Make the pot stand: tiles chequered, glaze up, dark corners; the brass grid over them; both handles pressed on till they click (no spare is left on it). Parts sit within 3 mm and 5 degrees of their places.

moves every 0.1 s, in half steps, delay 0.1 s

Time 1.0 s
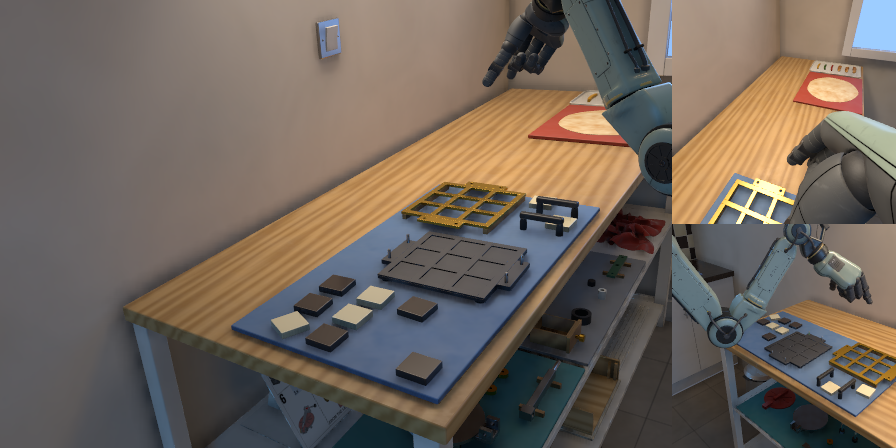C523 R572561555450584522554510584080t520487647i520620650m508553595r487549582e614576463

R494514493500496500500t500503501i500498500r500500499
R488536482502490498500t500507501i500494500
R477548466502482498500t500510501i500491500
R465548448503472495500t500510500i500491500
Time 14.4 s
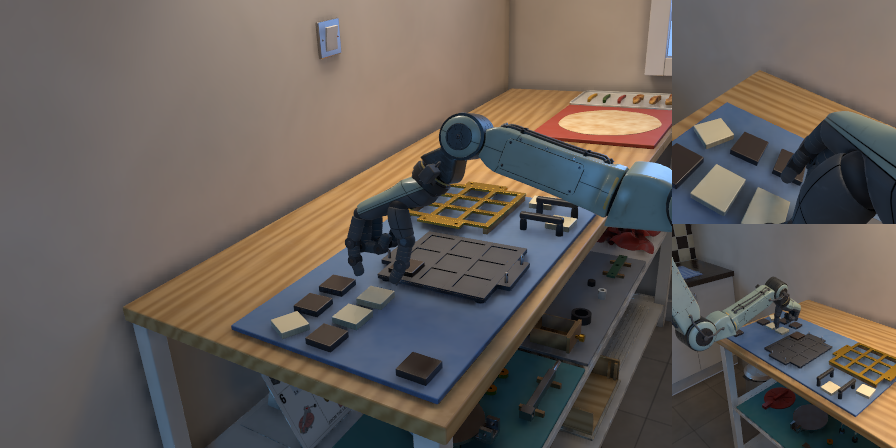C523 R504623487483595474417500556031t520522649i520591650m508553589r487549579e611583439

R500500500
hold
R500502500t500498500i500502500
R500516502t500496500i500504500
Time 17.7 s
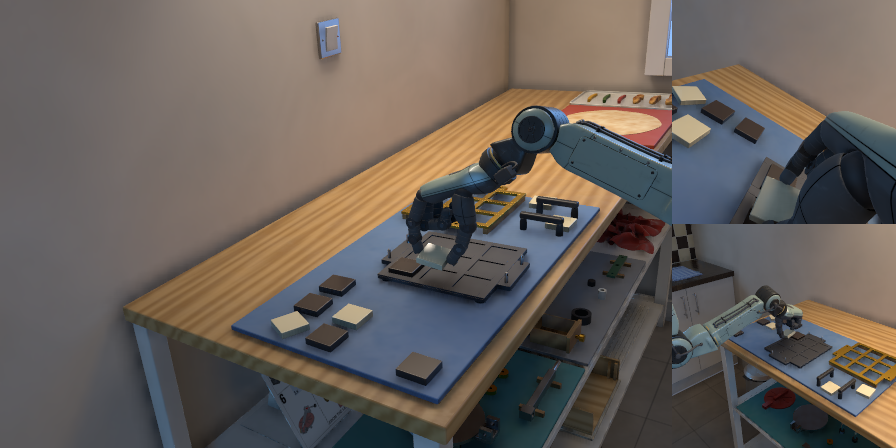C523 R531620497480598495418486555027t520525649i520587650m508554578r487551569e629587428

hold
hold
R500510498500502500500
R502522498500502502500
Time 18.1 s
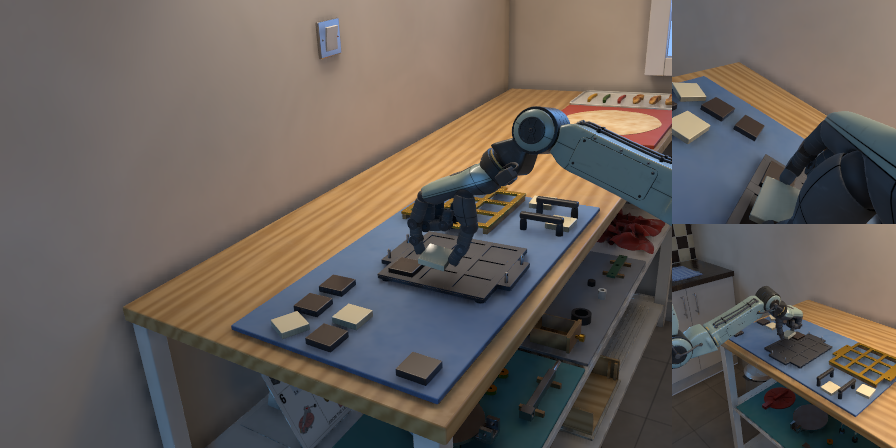C523 R531621497480598496418486555027t520525649i520587650m508554578r487551569e629587428

R502524498500502502500
R500520500
R500516500
R500510500t502507499i500494499
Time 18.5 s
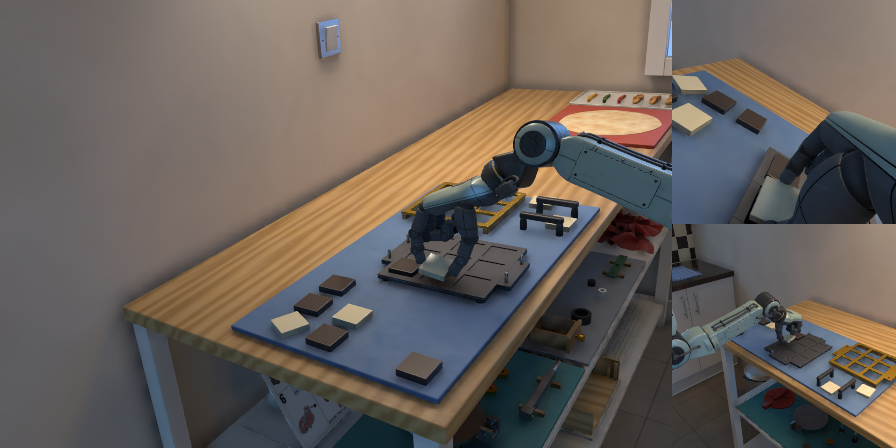C523 R531626497479598496418485556027t520525649i520587650m508554578r487551569e631587426

R500504500
R502502498
R501500496
R501500494
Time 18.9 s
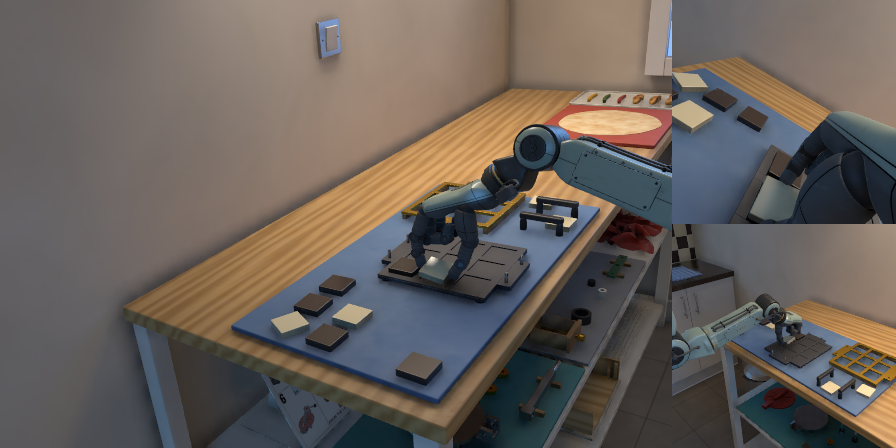C523 R531627496479598496418485556027t521525649i519587650m508554578r487551569e631587426

R501500494
R501500494
hold
hold
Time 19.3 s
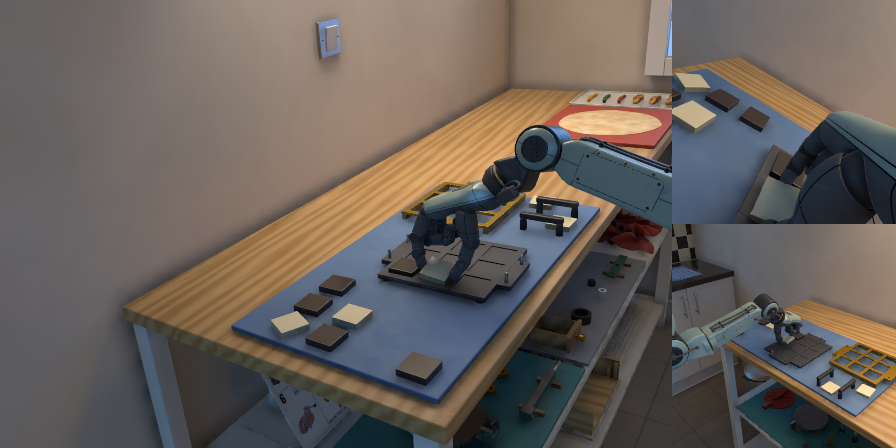C523 R531627495479598496418485556026t520525648i519588650m508554578r487551569e631587425

hold
R500504502489500498500t500503500i500497500
R499506506479502496500t500499500i500499500
R499504504485502497500i500500499
R500498502i500500499
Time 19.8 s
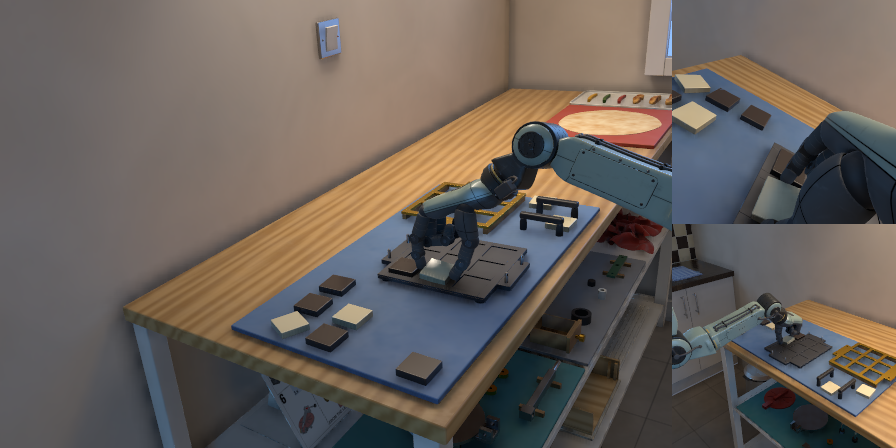C523 R531627496481597488419491557027t520525649i519589650m508554578r487551569e629587428

R500484500500500500500t500497500i500503500m500499502r500499502
R494470499m500499505r500499505
R470468504498500500500m500500507r500499507
R440472508494498501500m500500507r500499507
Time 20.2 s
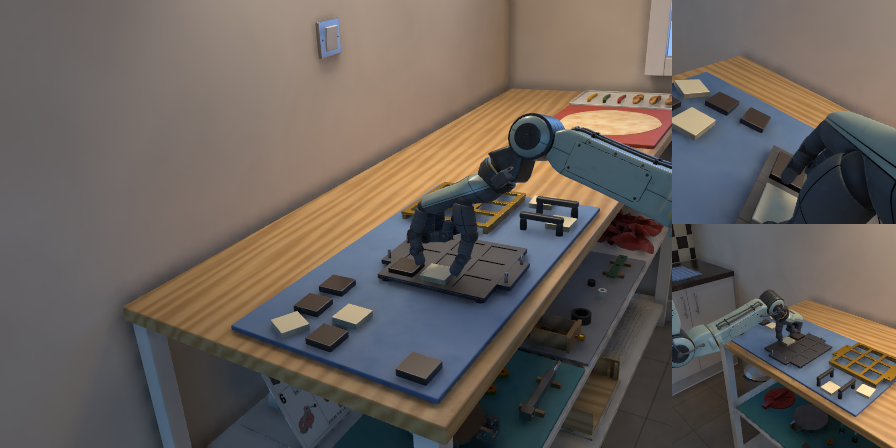C523 R531624496481597487419492558029t520523648i519590650m508553580r487550571e628587429

R417480511492496500500t500499500m500500506r500499505
R404490511490498500500
R402496510490498502500m500500502r500500502
R404498509492498502500
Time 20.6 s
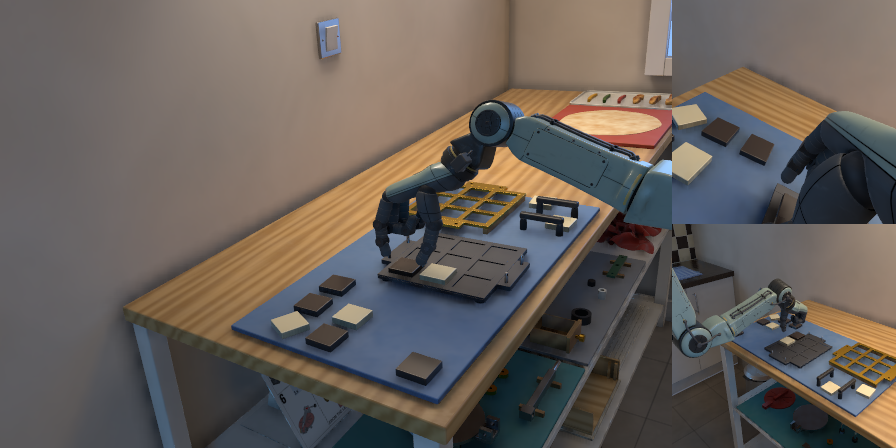C523 R514620497481596480418496557030t520522648i519590650m508553588r487548579e615584439

R406504511492498502500
R413510512492498502500m500500501
R433516510494498501500
R456518505
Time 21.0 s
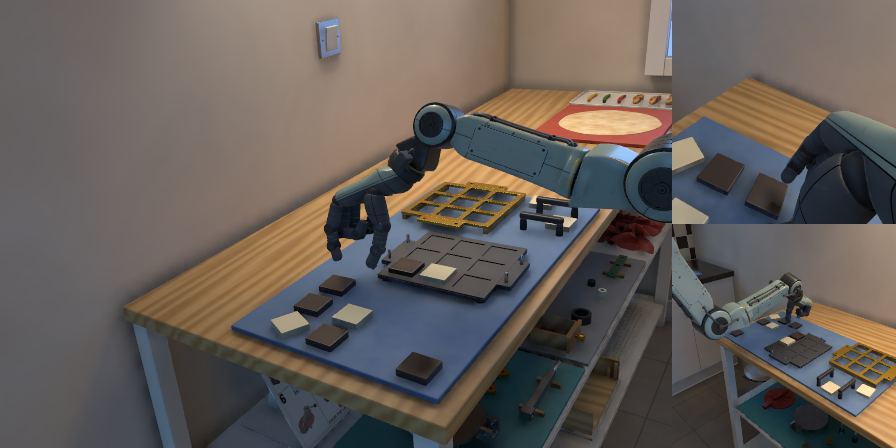C523 R493621499482595473416499555031t520522648i519591650m508553589r487549580e599577449

R482512502
hold
R502500500
hold
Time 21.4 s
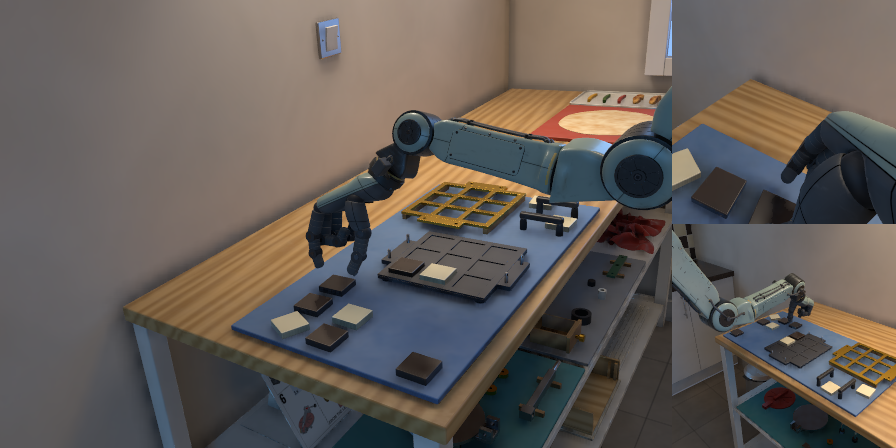C523 R487623500482594472416500554031t520522648i519591650m508552590r487549580e595574452

hold
hold
R500514500t500496500i500504500
R500530500
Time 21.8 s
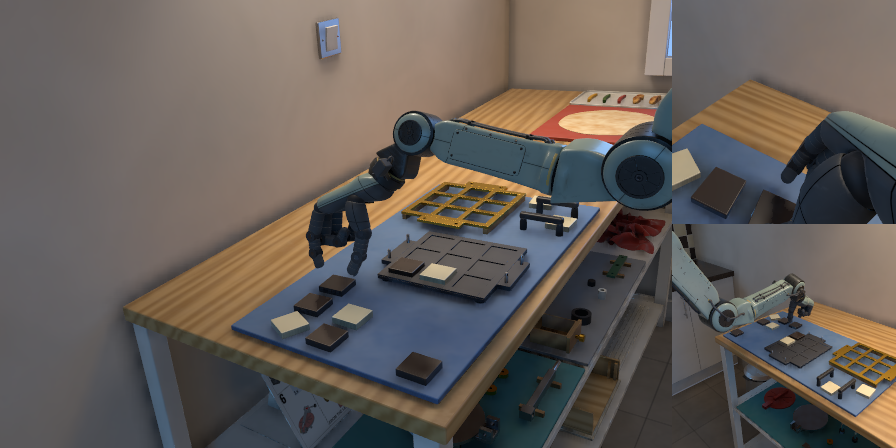C523 R487623500481594472416500555031t520522648i519591650m508552590r487549580e595574452

R500534500
R500530500
R500524500
R500516500
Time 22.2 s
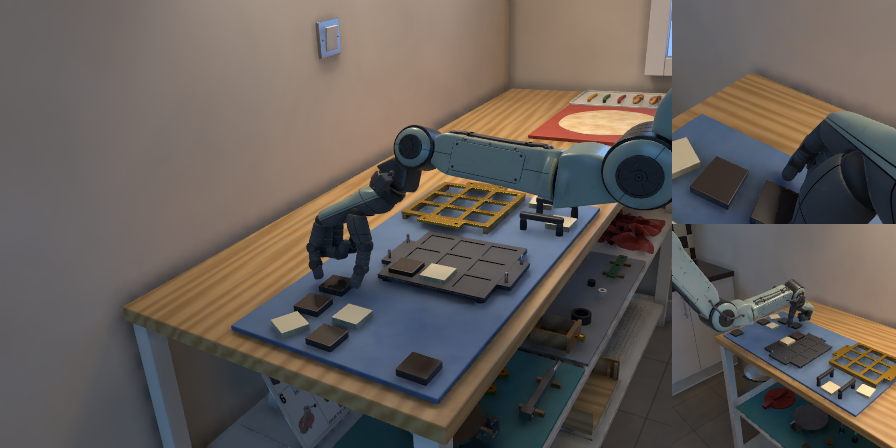C523 R487631500482594472416500555036t520518648i519594650m508553590r487549580e595574452

hold
R502506500
hold
hold
Rt499502500i500499500
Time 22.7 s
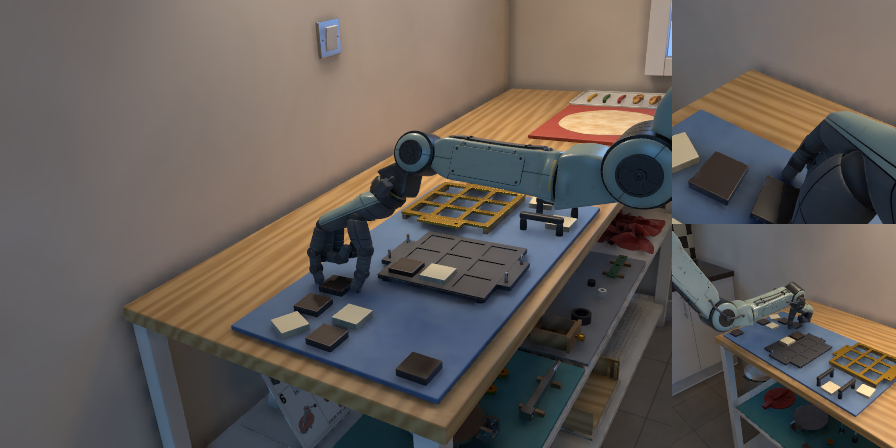C523 R487632500482594472416500555036t520518648i519594650m508553590r487549580e595574452

Rt499506500i500495500
Rt499509500i500492500
Rt499506500
Rt499504500m500500499r500500499
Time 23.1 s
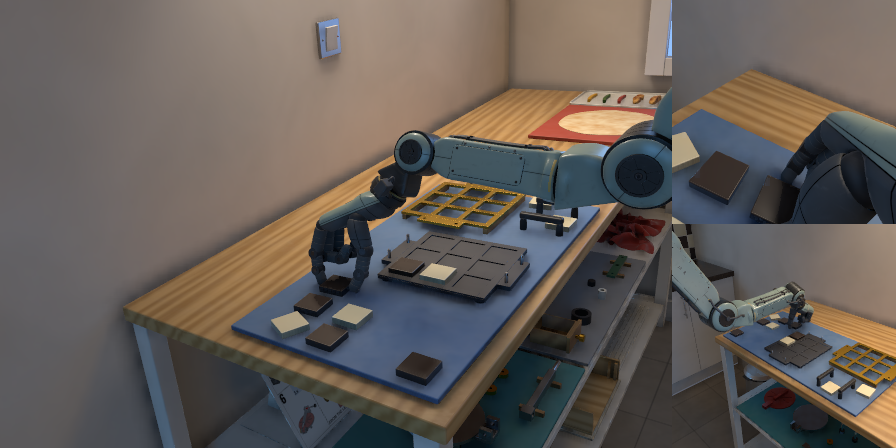C523 R488632500482594472416500555029t521522649i519589650m508553590r487549580e595574452

Rt499506499i501496499m500499496r500500496
hold
R500506500500500502500t499507499i500496499m500500496r500500496
R500502500i500496500m500500496r500500497
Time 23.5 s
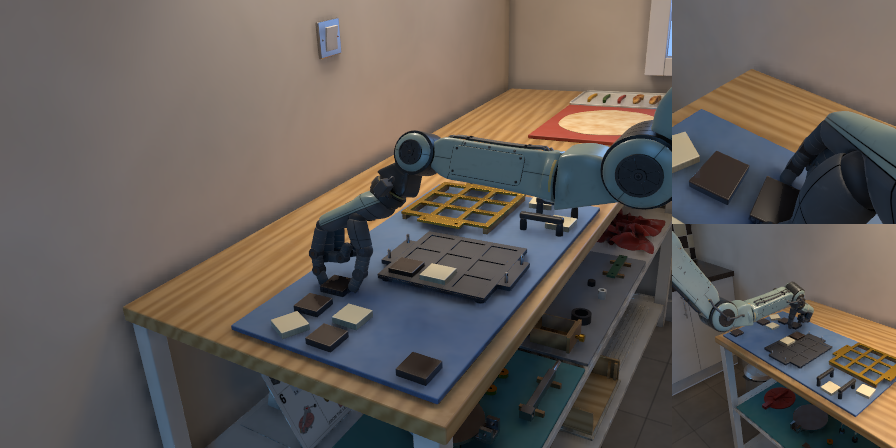C523 R488632500482594472416500555027t521523648i520587649m508552586r487549576e595574452

R500488500m500500496r500500497
R504468499m500500496r500501497
R527450492502500502500t501506499i501494499m500500497r500501497
R553444487506500501500m500501497r500501497
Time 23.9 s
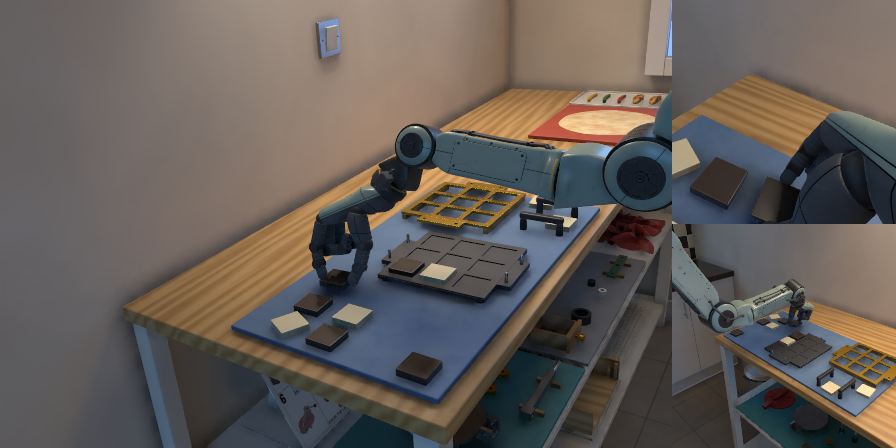C523 R488627500481594473416499555026t520524648i519587650m508552581r487549572e596574451

R576454482508500500500
R589464478510500500500
R599478476510500500500
R603486475510500500500
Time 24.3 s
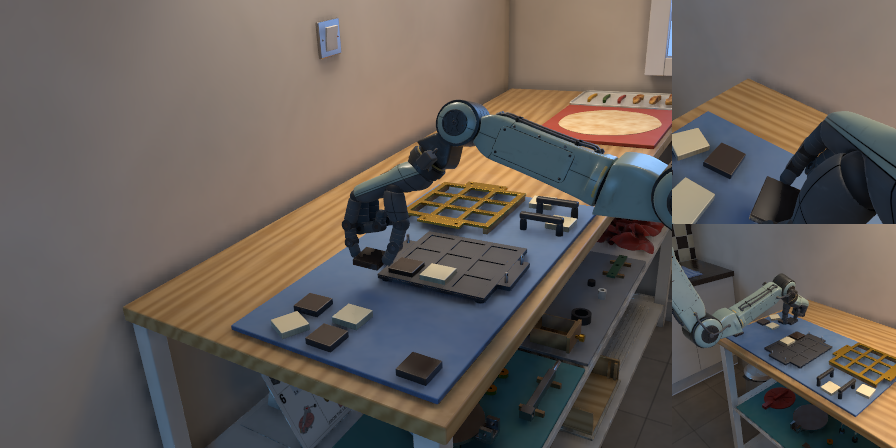C523 R506617496480596480417494555027t520524648i520587650m508553578r487550570e608581443

R605494474510500500500
R605498474510502498500
R603504475510502498500
R597512476510500500500
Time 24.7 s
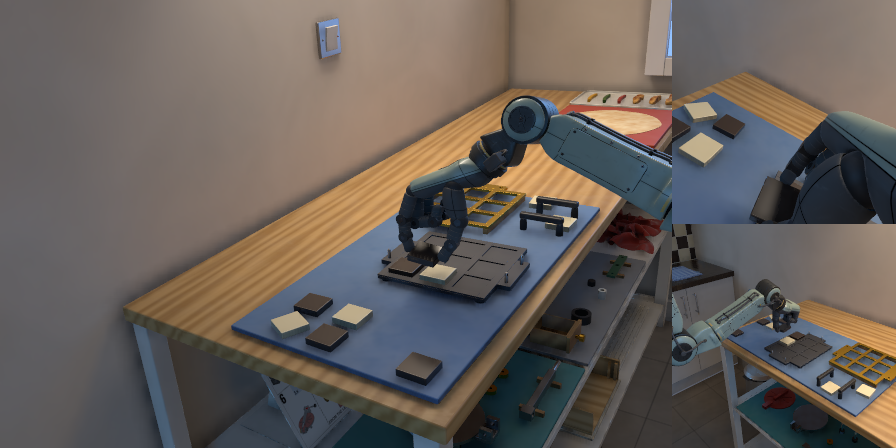C523 R529616491479597488418489556027t520524648i520587650m508553578r487550570e626587430

R576520480508500500500
R551524488506500499500
R525518495
hold
